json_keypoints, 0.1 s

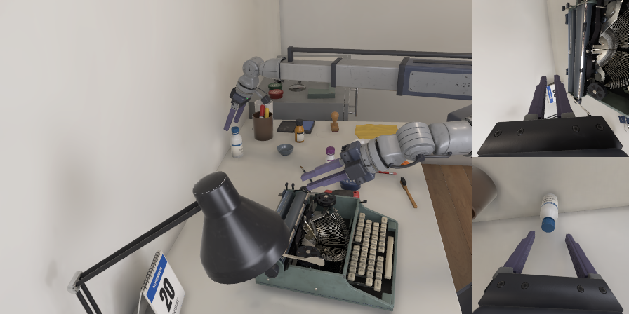R 480 -874 136, 23 -37 -90, 85 52 0, 64. L 628 -254 234, 55 -68 -49, -31 38 -87, 15. Camera 1157 388 727, -42 -78 -45, -86 51 -8
{"right": {"points": [452.4, -829.0, 243.8, 444.2, -895.8, 135.9, 515.9, -852.0, 136.1]}, "left": {"points": [562.1, -172.7, 292.7, 622.6, -247.2, 218.6, 633.3, -260.6, 249.0]}}

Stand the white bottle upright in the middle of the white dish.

{"right": {"points": [451.1, -829.8, 243.9, 443.0, -896.7, 136.0, 514.7, -852.9, 136.2]}, "left": {"points": [562.0, -172.7, 292.9, 622.5, -247.3, 218.8, 633.2, -260.6, 249.2]}}
